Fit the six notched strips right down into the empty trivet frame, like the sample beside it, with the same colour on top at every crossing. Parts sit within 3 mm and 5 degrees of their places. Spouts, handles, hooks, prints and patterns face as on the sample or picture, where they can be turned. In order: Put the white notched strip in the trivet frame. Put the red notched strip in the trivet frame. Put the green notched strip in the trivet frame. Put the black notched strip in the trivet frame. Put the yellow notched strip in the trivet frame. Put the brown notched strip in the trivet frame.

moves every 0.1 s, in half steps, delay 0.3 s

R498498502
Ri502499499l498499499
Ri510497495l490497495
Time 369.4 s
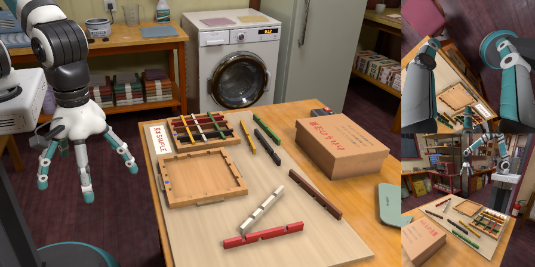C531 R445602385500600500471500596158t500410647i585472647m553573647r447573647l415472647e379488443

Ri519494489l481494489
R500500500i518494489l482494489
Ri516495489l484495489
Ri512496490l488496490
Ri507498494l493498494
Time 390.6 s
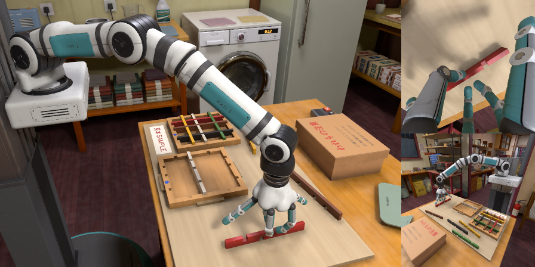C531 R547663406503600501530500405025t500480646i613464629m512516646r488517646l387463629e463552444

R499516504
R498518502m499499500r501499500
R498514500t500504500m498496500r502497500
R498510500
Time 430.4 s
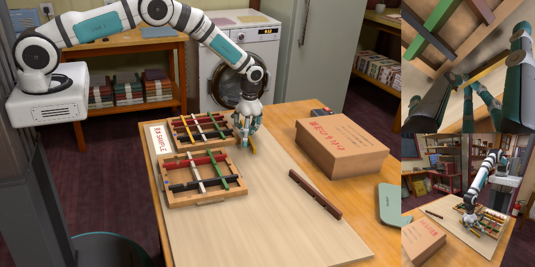C531 R544668534499600503599500514006t500489646i607465635m506510647r494510646l393465635e466545507

R488448486500514500500l503501502
R478454474500528500500
R465470456498548500500l503501502
R453486441498566500500
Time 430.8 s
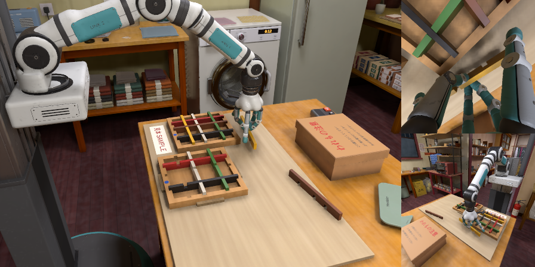C531 R544661534499600503599500511006t500489646i600467640m506509647r494510646l401468640e464538506

R443496429498580500500
R436498422498590500500
R434498422500592500500
R434498422500592500500
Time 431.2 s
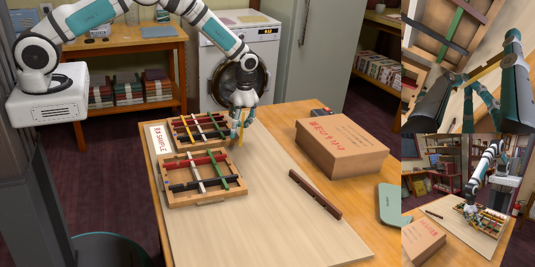C531 R536656524501600502596500472006t500489646i600467640m506509647r494510646l403469642e459526501

R434498422498592502500
R436498422498592502500
R436498420498594500500
R434498420498594500500
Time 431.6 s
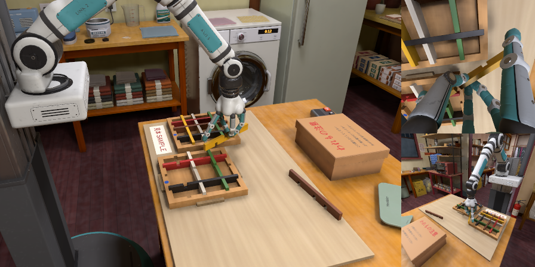C531 R523656509502600501563499422006t500489646i600467640m506509647r494509646l404469642e455517495

R434498422500592500500m487477482r512480483
R436498422500592500500
R436498422498592500500
R438500425498588500500
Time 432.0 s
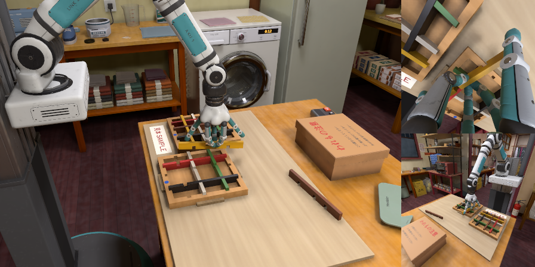C531 R508656490501600499490499400006t500489646i600467640m506509647r494509646l404469642e448508485

R443498431500582498500
R448498438500574498500
R456498448500562500500
R465500457498550500500
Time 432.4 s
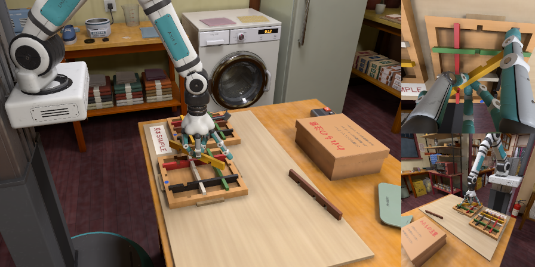C531 R495656474501600498431499428006t500489646i600467640m506509647r494509646l404469642e444504477

R475500469498536500500
R483500481500524500500
R490502490500512500500
R493506495500504500500m488477482
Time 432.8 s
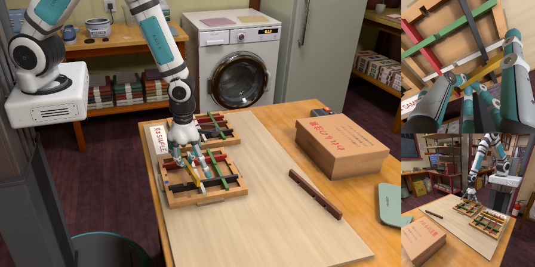C531 R487656464501600498408500461006t500489646i600467640m506509647r494509646l404469643e441502472

R496510499
R498512500
hold
R498502500
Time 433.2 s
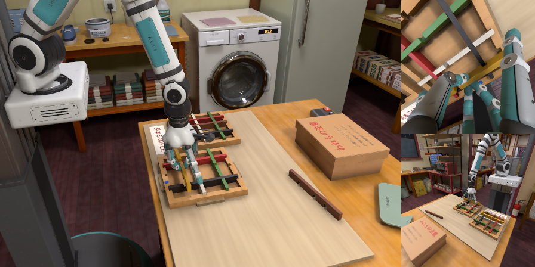C531 R484657462501600498404500472006t500489646i600467640m506509647r494509646l404469643e441502470

hold
R498500500
hold
hold
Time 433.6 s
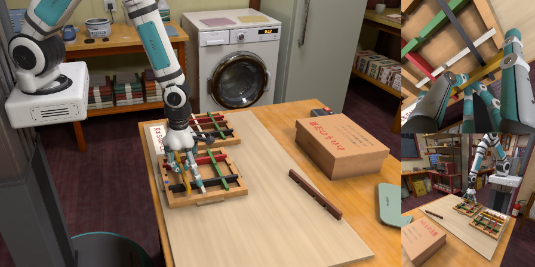C531 R485659462501600498404500472006t500489646i600467640m506509647r494509646l404469643e442503470

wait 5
R498500502500504500500m489477482r511479483
R497502504500506498500
R497506504498506498500
R498508502
R498510502
R500510500
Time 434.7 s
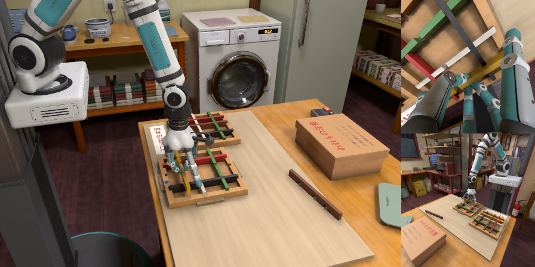C531 R485659462501600498403501474006t500489646i600467640m506509647r494509646l404469643e443503470

R500510500
R498508500
R498504500
R496502497
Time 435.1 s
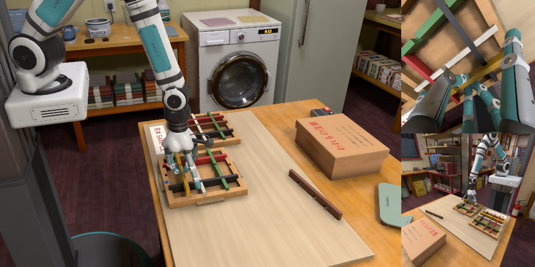C531 R485662462502600497403501475006t500489646i600467640m506509647r494509646l404469643e445505471

R496502497
R496502499m490477483
R498504500
R498506500
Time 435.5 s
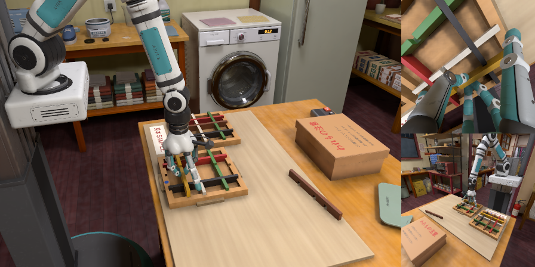C531 R484663462502600497403501475006t500489646i600467640m506509646r494509646l404469643e445506470

R498508500
R498510500
R498510500
R498514500
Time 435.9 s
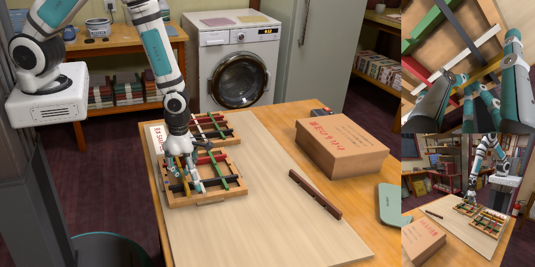C531 R484664462502600497403501475006t500489646i600467640m506509646r494509646l404469643e446507470

R498498500
Rm485479482r513481484
hold
hold
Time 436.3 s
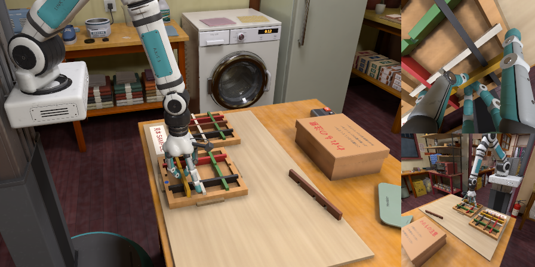C531 R484665462502600497403501475006t500489647i600467640m506508646r494509645l404469643e446507470

hold
hold
R498498498
R498496498
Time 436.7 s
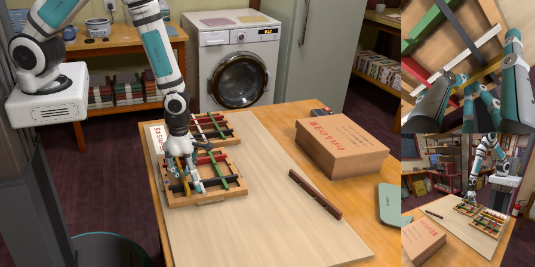C531 R484664462502600497403501475006t500489647i600467640m506509646r494509646l404469643e446507470

hold
R500496498
R500498498
R500502500
R498506500
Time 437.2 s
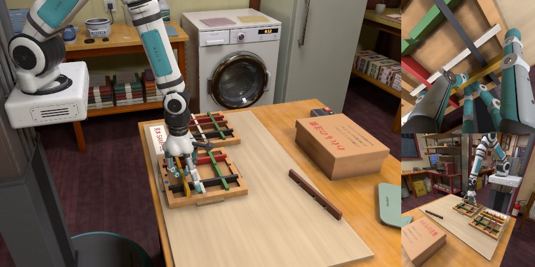C531 R484664462501600497403501475006t500489647i600467640m506509646r494509646l404469643e446507470

R498506500
R498508500
R498510500
R498498500
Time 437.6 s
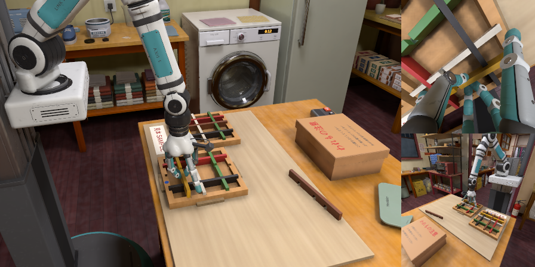C531 R485665462502600497403501475006t500489646i600467640m506509646r494509646l404469643e447507470

hold
hold
hold
hold
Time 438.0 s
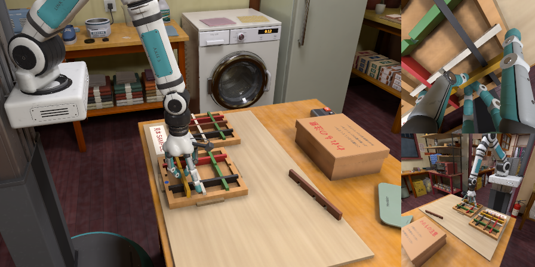C531 R485664462502600497403501475006t500489647i600467640m506509646r494509646l404469643e446507470

hold
hold
R498498500m487478482
R498496500502498500500
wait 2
R500500500
